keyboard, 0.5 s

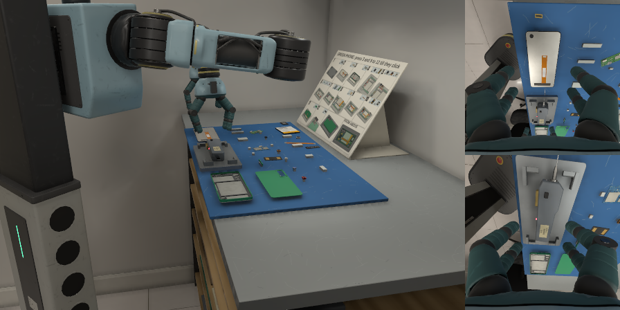R -59 299 1085, 5 98 -17, 96 0 28, 65, tips 19 -41 131, 19 41 131, -19 41 131, -19 -41 131. L -98 288 1318, 3 99 -13, 98 0 19, 80, tips 19 48 131, 19 -48 131, -19 -48 131, -19 49 131. Base. Camera 401, 0 33 94, 100 1 0

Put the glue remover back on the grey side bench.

R> a1 f10 s1 e3 L> x1
